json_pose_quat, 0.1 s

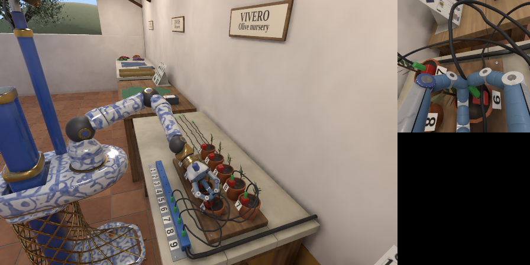R 468 -451 129, 25 -82 -51, -60 28 -75, 0, tips 0 -1 132, 11 8 132, -10 4 131. Base. Camera 143 -928 680, 41 79 -45, 89 -45 3
{"arm": {"position": [0.468, -0.451, 0.129], "rotation": [0.057, 0.342, -0.799, 0.492], "gripper": 0.000, "thumb": [0.000, -0.001, 0.132], "index": [0.011, 0.008, 0.132], "middle": [-0.010, 0.004, 0.131]}, "base": [0.000, 0.000, 0.000]}

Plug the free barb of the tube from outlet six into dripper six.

{"arm": {"position": [0.465, -0.442, 0.126], "rotation": [0.059, 0.342, -0.798, 0.493], "gripper": 0.008, "thumb": [0.000, 0.016, 0.117], "index": [-0.011, -0.006, 0.112], "middle": [0.009, -0.005, 0.113]}}
